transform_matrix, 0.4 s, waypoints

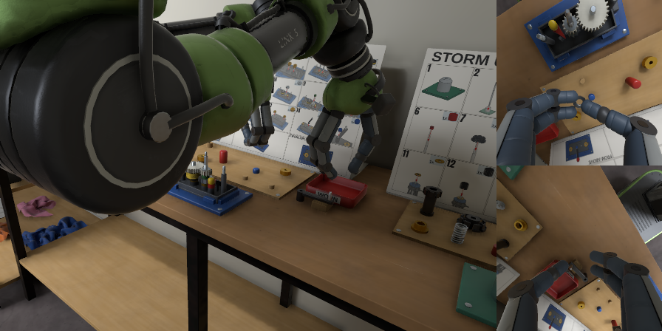R 452 -254 110, 0 0 -100, -82 58 0, 31, tips 0 -25 145, 12 23 146, -12 23 146. L 502 -47 89, 0 0 -100, 52 85 0, 4, tips 0 11 129, 12 -10 131, -12 -10 130. Base. Camera -50 -405 302, 78 51 -37, 56 -83 5
right matrix: -0.577 -0.817 -0.001 0.452 -0.817 0.577 0.000 -0.254 0.001 0.001 -1.000 0.110; gripper: 0.031; thumb: 0.000 -0.025 0.145; index: 0.012 0.023 0.146; middle: -0.012 0.023 0.146
left matrix: -0.852 0.523 0.004 0.502 0.523 0.852 -0.001 -0.047 -0.004 0.001 -1.000 0.089; gripper: 0.004; thumb: 0.000 0.011 0.129; index: 0.012 -0.010 0.131; middle: -0.012 -0.010 0.130
base: 0.000 0.000 0.000

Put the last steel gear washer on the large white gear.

right matrix: -0.583 -0.813 0.002 0.452 -0.813 0.583 0.001 -0.254 -0.002 -0.001 -1.000 0.110; thumb: 0.000 -0.024 0.146; middle: -0.012 0.023 0.147
left matrix: -0.629 0.777 0.003 0.426 0.777 0.629 0.005 0.002 0.002 0.006 -1.000 0.101; gripper: 0.002; thumb: 0.000 0.010 0.128; index: 0.012 -0.009 0.130; middle: -0.012 -0.009 0.129
